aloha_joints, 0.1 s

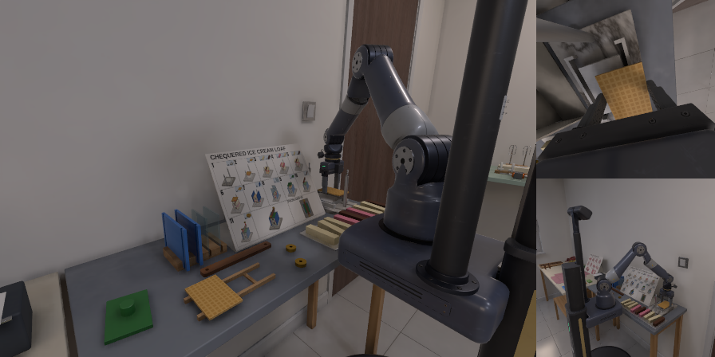R joints 26 51 80 0 50 -31, 508 -218 66, -1 0 -100, 9 -100 -1, 74. Torso joints 526. Base. Camera -186 622 385, 78 -57 -25, -59 -81 0
[0.453, 0.894, 1.391, 0.001, 0.866, -0.548, 0.67, 0.526, 0.000, 0.000, 0.000]

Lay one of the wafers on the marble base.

[0.445, 0.895, 1.393, 0.001, 0.863, -0.539, 0.66, 0.526, 0.000, 0.000, 0.000]
